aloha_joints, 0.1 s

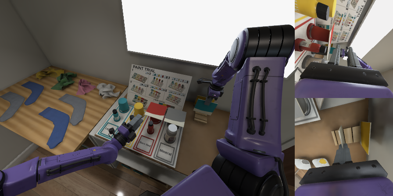R joints 145 24 -45 94 28 -54 96, 377 -599 156, 0 1 -100, 64 -77 -1, 2. L joints 79 19 64 103 -78 45 -132, 455 -170 173, 41 -91 7, 7 11 99, 26. Torso joints 765. Base. Camera 122 -40 684, 63 -33 -70, -47 -88 0
[1.381, 0.335, 1.112, 1.796, -1.365, 0.778, -2.305, 0.28, 2.528, 0.417, -0.781, 1.648, 0.494, -0.939, 1.672, 0.02, 0.765, 0.000, 0.000, 0.000]

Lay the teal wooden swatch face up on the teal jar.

[1.334, 0.515, 1.104, 1.978, -1.585, 0.876, -2.145, 0.28, 2.627, 0.349, -0.782, 1.663, 0.542, -1.184, 1.777, 0.00, 0.765, 0.000, 0.000, 0.000]
